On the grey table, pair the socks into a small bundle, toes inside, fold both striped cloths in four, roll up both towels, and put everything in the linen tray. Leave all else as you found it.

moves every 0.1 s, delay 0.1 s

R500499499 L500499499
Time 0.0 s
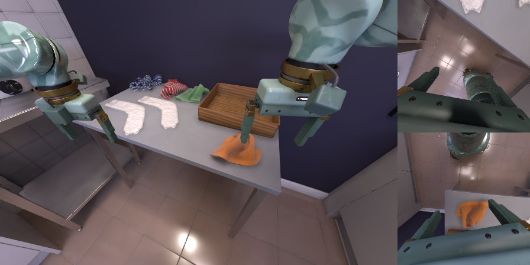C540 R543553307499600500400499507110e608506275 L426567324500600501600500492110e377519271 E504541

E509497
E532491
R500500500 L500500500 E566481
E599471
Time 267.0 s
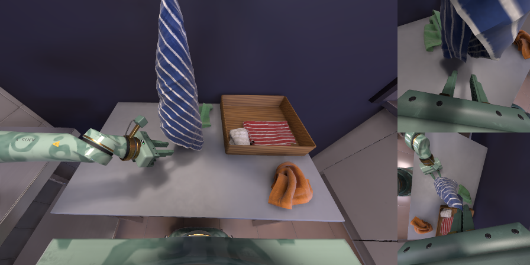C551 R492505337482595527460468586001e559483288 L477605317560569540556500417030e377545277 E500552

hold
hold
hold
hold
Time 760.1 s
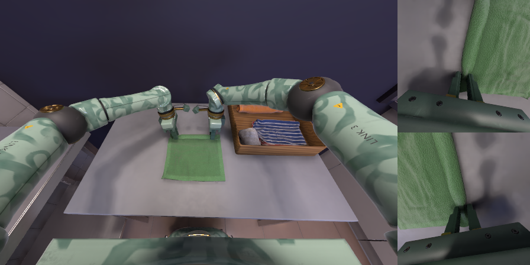C551 R519634351496599485501515599017e564546311 L476633351517597485499485401016e421560306 E500552

R500501496498500499500 L499502496498500500500
R500502496497500499496 L499502496498500500496
R500502497 L499502496498500500500
R501503496498500500500 L499503497498500500500
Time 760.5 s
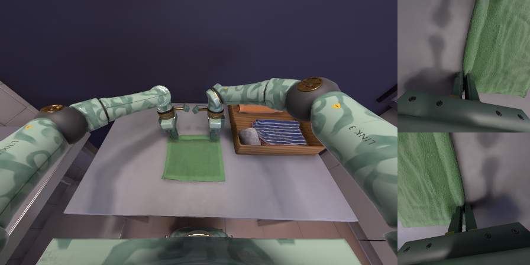C551 R519633350496598482501518598008e563547311 L476633350518597483499482402007e421561306 E500552

R501502497498500500500 L500502497498500500500
R501503497498500500500 L500502497498500501500
hold
R500502498499500500500
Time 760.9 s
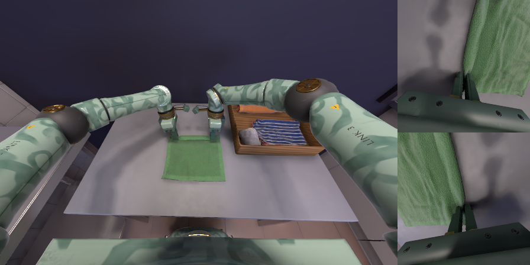C551 R519633349496598480501520598008e563547311 L476633349517596480499480402007e422561306 E500552

L499502499499500500500
hold
hold
R501499498505500500500 L499499498506500500500
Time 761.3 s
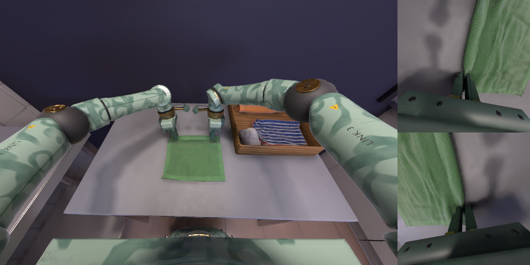C551 R519633349496598480501521598008e562547311 L476633349517596479499479402007e423561306 E500552

R502495498511500500500 L499495498511500500500
R502491498514500500500 L499490498513500500500
R502489498514500500500 L499488498514500500500e478489495
R501490498513500500500 L499490498514500500500
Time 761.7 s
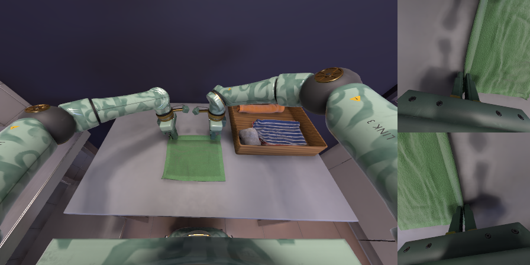C551 R519631349496600495501505600006e569542311 L476630349518598494499494400007e416559305 E500552

R501492497513500500500 L499492498514500500500
R501495495515500499495 L499495496515500500500
R501497493518500499500 L499497494517501500500
R501499491519500500500e507493499 L499499491519501500500
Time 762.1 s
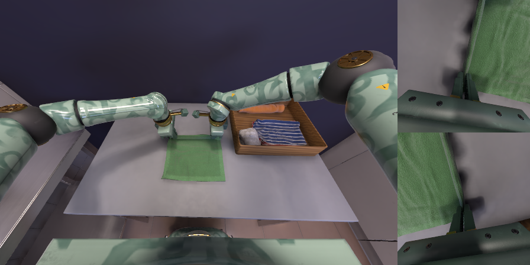C551 R519628347497599516501484599004e574534310 L476627347518597516499516401006e407556302 E500552

R500499491518500500500e506498499 L500500491519500500500
R500502492516500500500e501500500 L500502492516500500500
R500503494514500500500 L500503494513500500500
R500505495513500500500 L500505494512500500500
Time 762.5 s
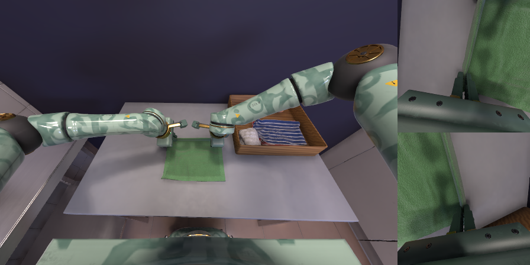C551 R519628344497592540501460592004e576531310 L476628344518590539499540408006e401559297 E500552

R500505495512500500500 L500505495512500500500
R500504494510500500500 L500504494510500501500
R500501494508500500500 L500502493508500501500
R501501494507500500500 L500501493507500500500
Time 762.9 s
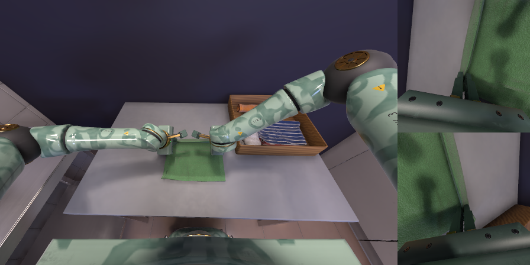C551 R519630342497584554501446584004e574534310 L476629342518583553499554416006e399564294 E500552

R500501493506500500500e489499501 L499501493506500500500
R498501492506500500500e469485501 L499501494506500500500
R500500495506501499500e452472499 L500500495506500500500
R502499499504501499500e464479498
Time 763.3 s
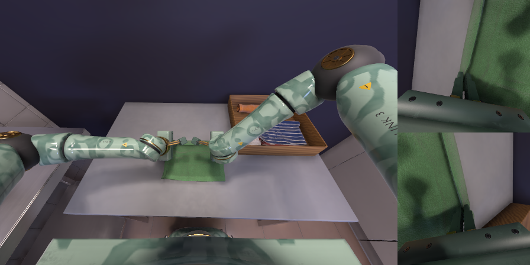C551 R518631339496579561501439579004e568532311 L475630339518578560499561421006e397567292 E500552

hold
hold
hold
hold
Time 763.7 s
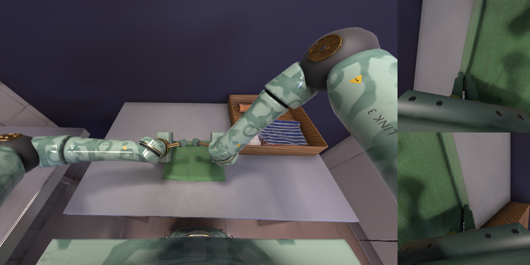C551 R519630339497578562501438578004e559526310 L476630339518577561499563422006e397568291 E500552

R500499497500500500500 L499500497
R501500496499500500510e505502500 L500500496498500500503
R500499495498500500505e511503501 L500499495497500500500
R500499496497500500503e511503501 L500498496497500500509
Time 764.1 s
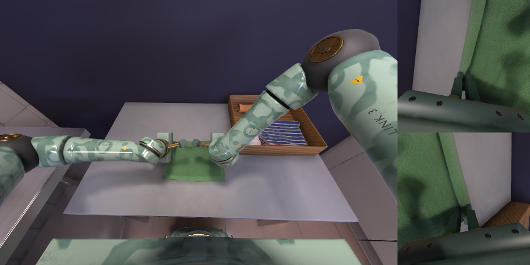C551 R519631338497579562501438579014e560527310 L476630338518578560499561421008e397568291 E500552

R500499495496500500500 L500499495497500500500
R500497495496500500500 L500498495496500500500
R500496493496500500500 L500497492495500500500
R499495491495500500505e509498499 L500495491495500500505e500491503
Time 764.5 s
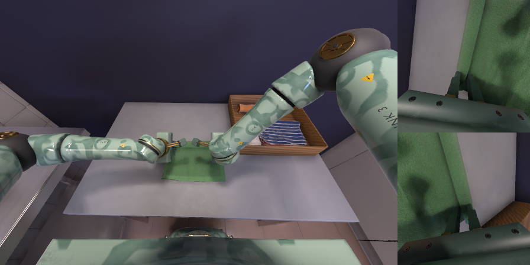C551 R519630336497582557501443582017e563527310 L476629336518581556499557418017e397567291 E500552

R499494491494500500500 L500493491494500500500
R501493492493500500506 L500492492493500501506
R501489496490500500500e515491498 L500489496490500501500
R500486499486500500507e521492497 L500486499486500500507
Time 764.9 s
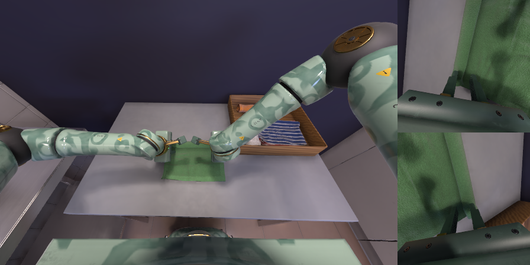C551 R519627332497587549501451587028e567525310 L475627332518586548499549413028e396563292 E500552

R500486502484500500500e522496497 L500485502483500500500
R500487503483500500504e519499497 L501487503483500500503
R500493504482500500500 L500493504482500500500
R499496507481500500503 L500496507482499500504
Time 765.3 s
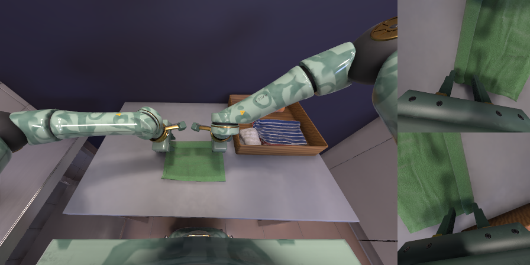C551 R519621333498596527501473596039e575523309 L475621333518595527499527404038e398555296 E500552

R500500509481500500500 L500499509481499500500
R500499511481500501504 L500499512481500500504
R500500510481500500500 L500499511481500500500
R499499509482500500500 L501499509482500500500
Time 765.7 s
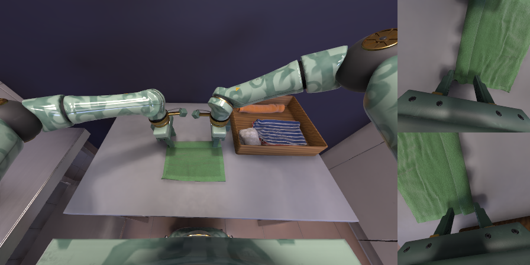C551 R519621338497600500502500600046e576526309 L475621338517598500499500400046e404552301 E500552

R499499505489500501500 L500499505489500500500
L500499501496500500500
R501499499500499500500
hold
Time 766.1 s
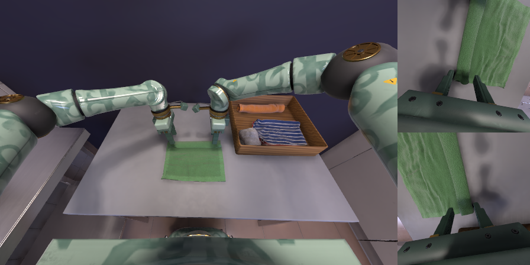C551 R519621340496599486502514599046e573531310 L476620340517597486499486401046e410552304 E500552

hold
hold
hold
R499499498
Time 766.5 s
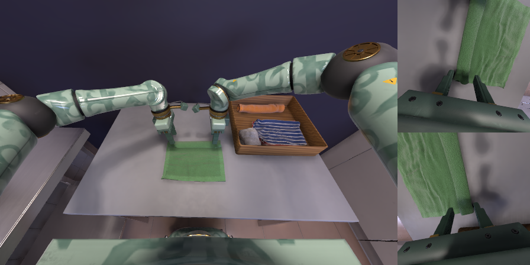C551 R519621340496599486501514599046e573531310 L476620339517598486499486401046e410552304 E500552

hold
hold
hold
R501505502496500500500 L499505501496500500500
R501510504491500500497 L498510502491500501497
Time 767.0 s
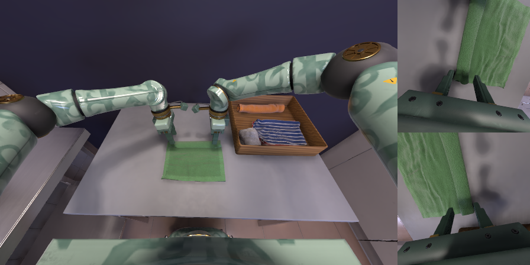C551 R519621339496599486501514599046e573531310 L476620339517598486499486401046e410552304 E500552

R501514505489500500500 L498513502489500501500
R501514504490500500500 L498514502490500501500
R500514501493500500500 L498514500493500501500
R500514500495500500500 L499514499495501501500
